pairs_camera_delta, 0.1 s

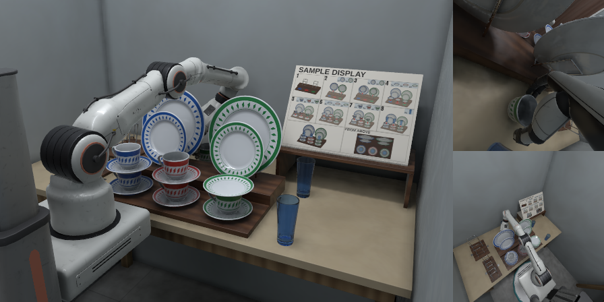R -75 -14 1578, -6 75 65, -78 37 -50, 99, tips 21 6 177, 34 127 178, 9 127 178, -14 57 93, -30 55 84. Base. Camera 1367, 1 -94 -35

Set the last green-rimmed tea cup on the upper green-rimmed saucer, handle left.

position x=+0 y=+7 z=+3 rotation rx=+0.1 ry=+0.0 rz=-0.1 grip=-17 thumb thumb_x=+0 thumb_y=+10 thumb_z=+0 index index_x=+0 index_y=-10 index_z=+0 middle middle_x=+0 middle_y=-10 middle_z=+0 ring ring_x=+0 ring_y=+0 ring_z=-1 little little_x=+0 little_y=+0 little_z=+0 | base forward=+0 left=+0 turn_left=+0.0
